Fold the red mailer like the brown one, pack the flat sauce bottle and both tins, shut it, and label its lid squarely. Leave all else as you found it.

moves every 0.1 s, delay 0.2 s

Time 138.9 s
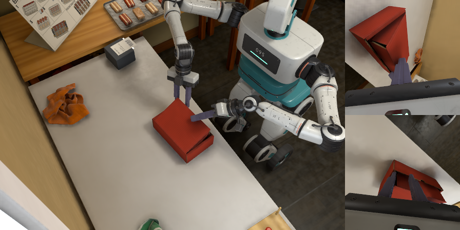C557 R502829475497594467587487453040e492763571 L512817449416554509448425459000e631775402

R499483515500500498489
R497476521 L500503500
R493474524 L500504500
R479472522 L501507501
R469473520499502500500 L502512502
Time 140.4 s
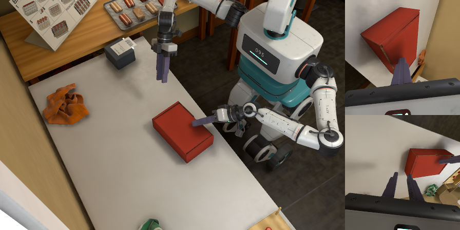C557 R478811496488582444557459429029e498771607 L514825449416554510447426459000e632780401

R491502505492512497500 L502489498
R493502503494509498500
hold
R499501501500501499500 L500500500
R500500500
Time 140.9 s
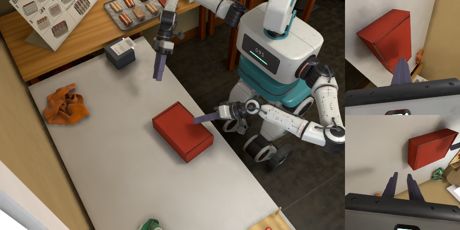C557 R474811499480575437541448425029e501775614 L515820448416554510447426459000e634776402

R500500500500500500500
R500500504499501500500 L500500499500500499500
R497501515497504499500 L499499496500499497500
R493502528495507498500 L499499493501498495500
R490502539493510498500 L499498490501497494500
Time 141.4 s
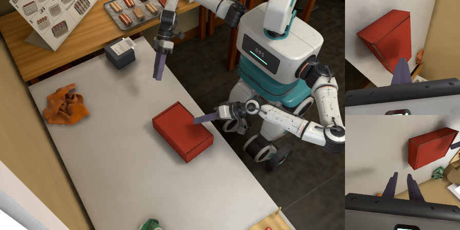C557 R473812502478574436538446425029e503777617 L515820447417556509446427458000e634775402

R488502546492513497500 L499498488501497493500
R487502548492514496500 L499497488502497492500
R487503549492513496500e541528532 L499497488502497491500
R488503549492513497500e543529528 L499497488502497492500
R488503548491513497500e543527522 L498496488502497492500
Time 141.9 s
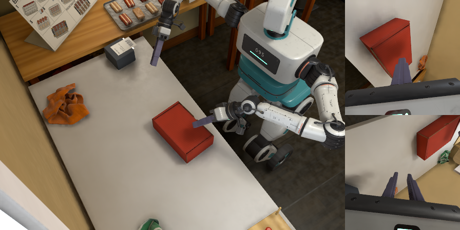C557 R467813529466564431515432429029e523790636 L514818440427568507438437453000e631769403

R488503548492513496500e542524517 L499497488501497492500e492488504
R487503549492513496500e541522513 L499497488501497492500
R487502549492514497500e539520509 L499498488502497492500
R488503548492514497500e536519506 L498497487502497492500
R487504547491513497500e532517503 L498497488501497492500
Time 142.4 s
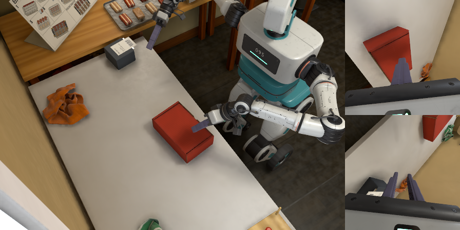C557 R461814556451555432494420440029e546804645 L513817434437578506432449447000e627764405

R485506545491513496500e527515501 L499497488501497492500
R483511539491514496500e521512499 L499497488502497492500
R481518530491515496500e517510499 L499497487502497492500
R478525522491515497500e511508498 L499498488501497492500
R477527516492514497500e505507498 L498497489501497492500
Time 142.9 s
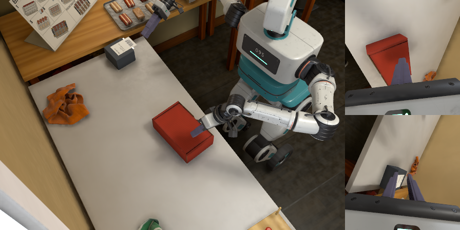C557 R453820576439548437476413457029e560812645 L513815428449586505428461442000e620762408

R481524511493511497500 L499497490501498494500
R486517507495508498500 L499498493501499496500
R493508504498505499500 L500499497501499498500
L500500499500499499500
hold
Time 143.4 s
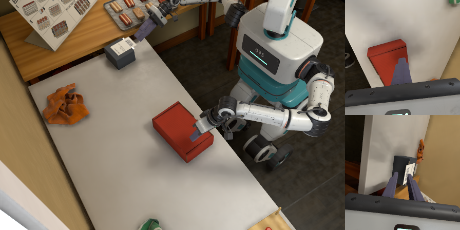C557 R444830582430544444466410473029e561814644 L512814424457590506427469439000e615761410

hold
hold
R494500497
R488500494
R486500491
R487500490e484498498
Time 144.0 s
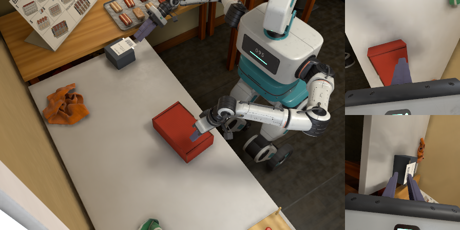C557 R442830580430544444466410472029e558813645 L512814423458591505427469439000e615760410

R488498490
R489497492
R493495495
R497494497
hold
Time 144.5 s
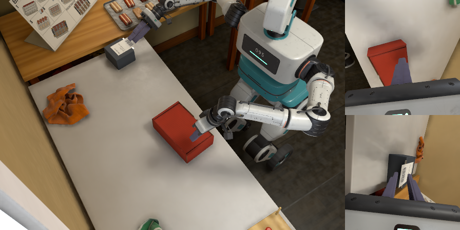C557 R435829576430544444466410472029e551811644 L512814423458590505427469439000e615760410

hold
hold
R501500500500500500470
hold
hold
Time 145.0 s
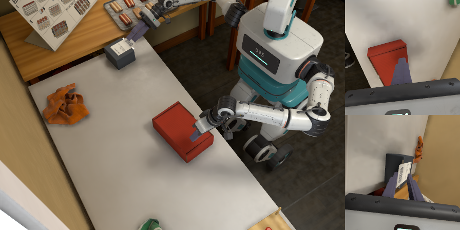C557 R435828576430544444466410472029e550810644 L512814423458590505427469439000e615760410

hold
hold
hold
R500498500
R499495500
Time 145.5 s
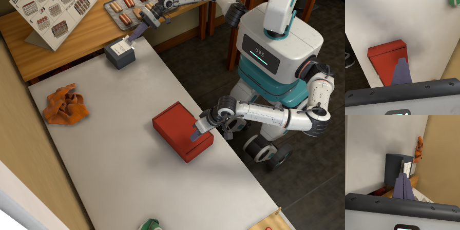C557 R435828576430544444466410472000e550810644 L512814423458590505427469439000e615760410

R498489499
R498486499
R498484499
R498484498
R498481498e494499499
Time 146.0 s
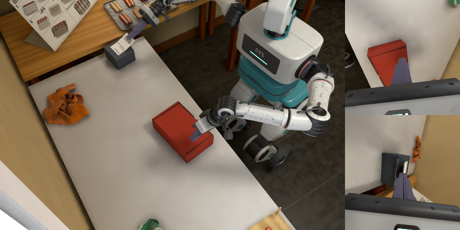C557 R435821575430544444466410472000e548808644 L512814423458590505427469439000e615760410

R499477499e493500498
R499476499
R500479499
R500486500
hold
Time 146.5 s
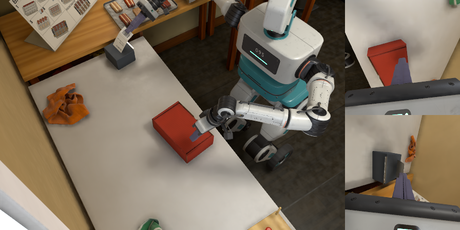C557 R434810575430544444465410472000e545806644 L512814423458590505427469439000e615760410

hold
hold
R504500487
R509499473
R514498460e490495498
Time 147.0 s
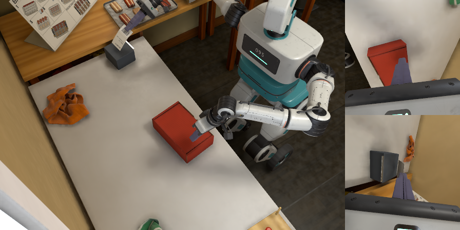C557 R435809571430544444466410472000e544805644 L512814423458591505427469439000e615760410

R517498452e484492496
R517498449e480489495
R518499449e476486493
R518498449499499500500e471485488
R518498449
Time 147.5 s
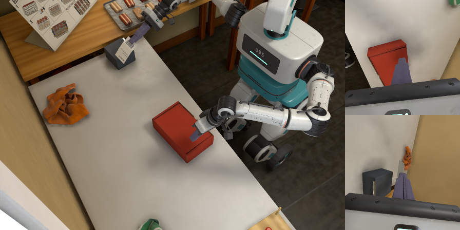C557 R443808547430544444466410472000e534800642 L512814423458590505427469439000e615760410

R518498449
R519499449
R521499450
R523499451
R525500453
